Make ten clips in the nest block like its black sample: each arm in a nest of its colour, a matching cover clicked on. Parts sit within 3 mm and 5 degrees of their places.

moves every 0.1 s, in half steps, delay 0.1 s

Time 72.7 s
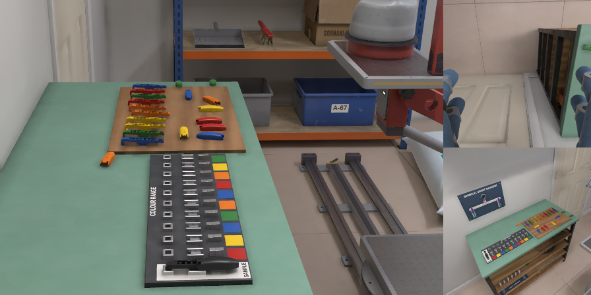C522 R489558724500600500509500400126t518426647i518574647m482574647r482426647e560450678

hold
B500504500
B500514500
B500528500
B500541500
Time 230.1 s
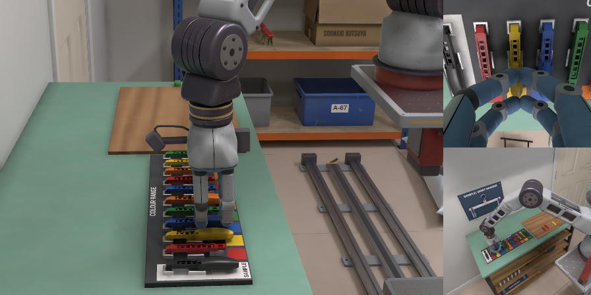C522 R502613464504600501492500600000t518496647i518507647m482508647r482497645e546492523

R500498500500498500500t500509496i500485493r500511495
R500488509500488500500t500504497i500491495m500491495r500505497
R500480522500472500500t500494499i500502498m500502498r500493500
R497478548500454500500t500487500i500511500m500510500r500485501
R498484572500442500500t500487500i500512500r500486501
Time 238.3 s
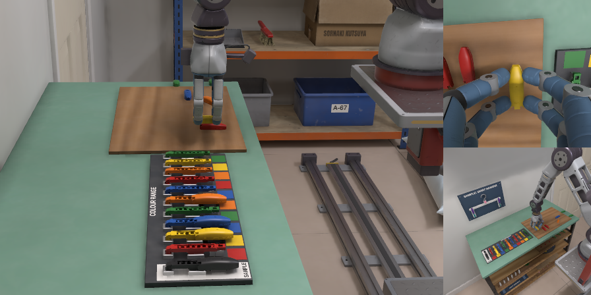C522 R496608559499600500505500400013t518485646i518514647m482514647r482485646e540463575

R498504394
R500508402498496501500
R501512412
R500514433
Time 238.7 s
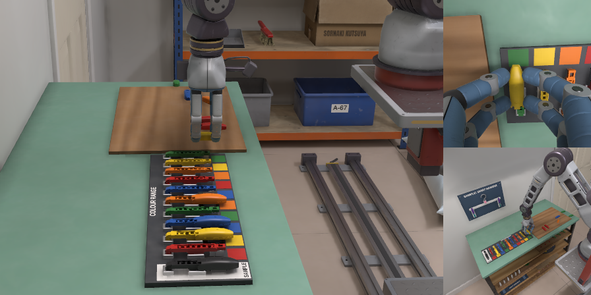C522 R496609539500600500507500400013t518485646i518514647m482514647r482485646e541466563

R499514453
R499514476
R498514492
R500512500
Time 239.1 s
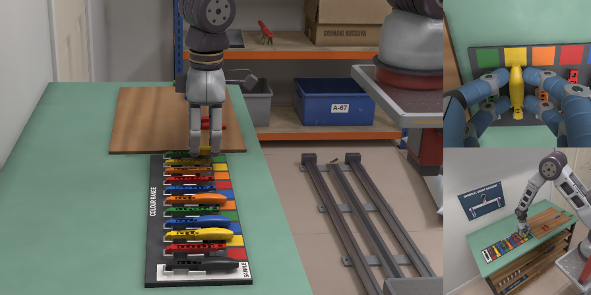C522 R496612530499600500508500400013t518485646i518514647m482514647r482485646e540469556

R501508502
R500504500
hold
hold
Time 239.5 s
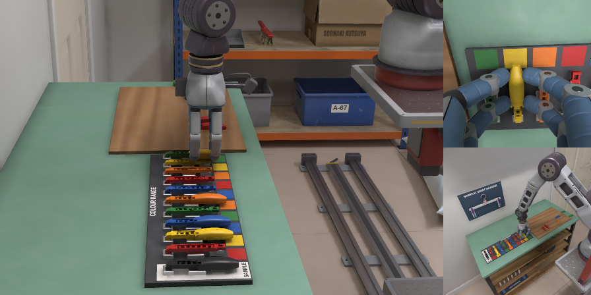C522 R495614530499600500508500400013t518485646i518514647m482514647r482485646e539470556

hold
R500502500
hold
R500504500
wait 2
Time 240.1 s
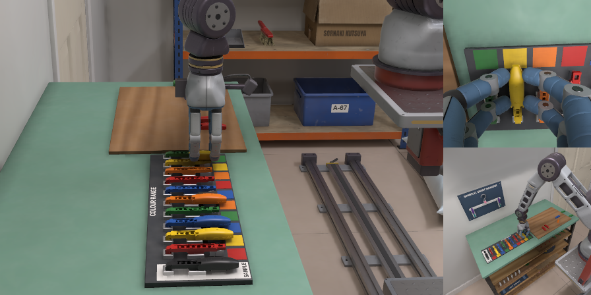C522 R495614530499600500508500400013t518485646i518514647m482514647r482485646e539471556

hold
R500506500
R500510500
R500514500
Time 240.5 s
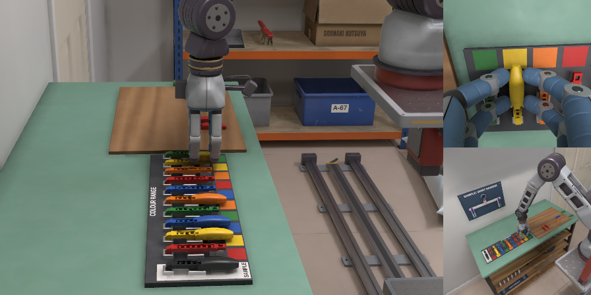C522 R495615530499600500508500400013t518485646i518514647m482514647r482485646e538471556

R500514500
R500512500
hold
hold
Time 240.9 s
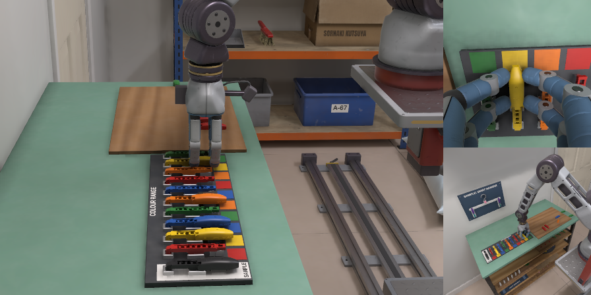C522 R495617530499600500508500400013t518485646i518514646m482514647r482485646e537473555

Rt500501499i500499499m500498499r500502499
Rt500500501i500499500m500499500r500501500
Rt500499500i500501500m500501500r500499500
Rr500499500
Rt500499500i500501500m500501500r500499500
Rt500498500i500502500m500502500r500498500
Ri500502500
Ri500503500m500502500
hold
Rm500501500
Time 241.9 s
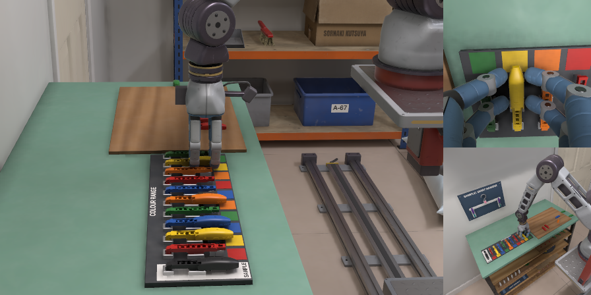C522 R495618530499600500508500400019t518482646i518517647m482518647r482482647e537473555

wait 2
R500498500
R500492500501498497500
R498480501502498495500
R497472499501500493500
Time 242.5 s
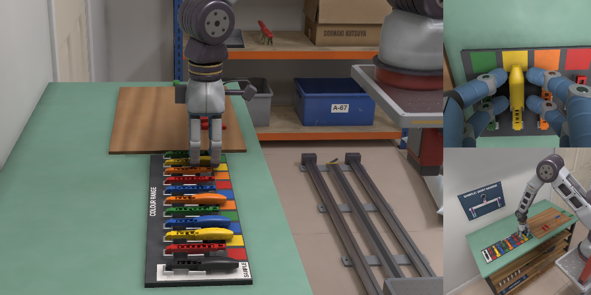C522 R496616530500600500508500400020t518482646i518518647m482518647r482482647e537473555

R497478499
R500490500
hold
hold
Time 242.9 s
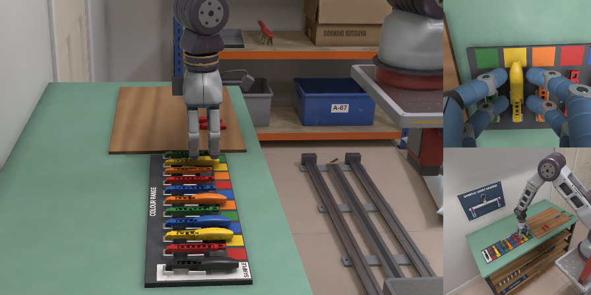C522 R495613530503600500508500400020t518482646i518518647m482518647r482482647e538471556

Rt500501500i500498500m500498500r500502500
Rt500505500i500495500m500495500r500505500
Ri500495500m500495500r500505500
Rt500505500i500495500m500494500r500505500
Rt500505500i500495500m500494500r500505500
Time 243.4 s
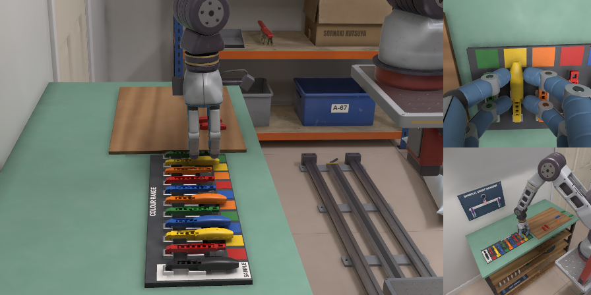C522 R495613530503600500508500400011t518487646i518514647m482514647r482486647e538471556

Rt500505500i500495500m500494500r500505500
Rt500505500i500495500m500494500r500505500
Rt500505500i500495500m500495500r500505500
R500502500t500501500i500498499m500498499r500501499
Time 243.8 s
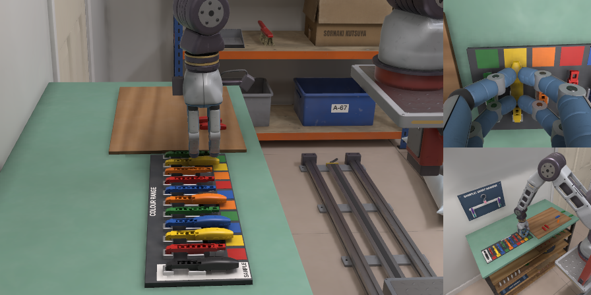C522 R495613530503600500508500400000t518493646i518508647m482507647r482492647e538471556

R500508500t500511494i500483491m500482491r500517491
R500518500t500526484i500463475m500463474r500536475
R501532502t500530480i500458468m500458467r500542468
R501544502t500523485i500467477m500467476r500534477
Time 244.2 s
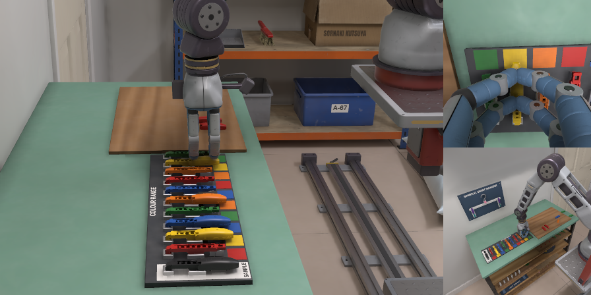C522 R495615530503600500508500400000t519496645i518505645m482503645r482494645e538472556

R504544503501500497500t500533474i500455459m500455458r500546459
R503544501t500537469i500450450m500451450r500550451
R504542503m500451451
R504536503i500450451r500550452
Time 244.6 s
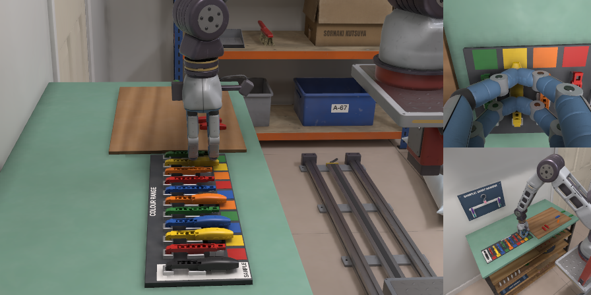C522 R495615530503600500508500400000t519497644i518505645m482503644r482495644e537473555

R504512503
R503486501
R503480501
hold
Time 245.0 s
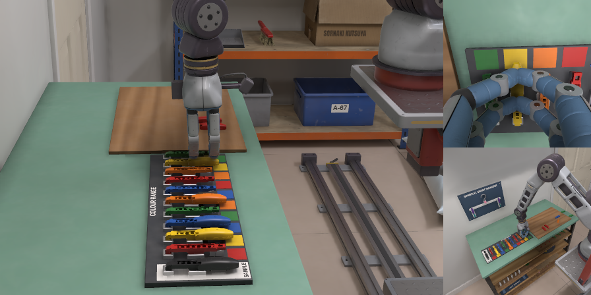C522 R495613530504600500508500400000t519497644i518505645m482503645r482495644e537472556

Ri500450450
hold
R498498501t500536471i500451452r500549453
R500490509500506500500t500526481i500460468m500461468r500540469
R500482522500514500500t500504496i500487492m500489492r500513492
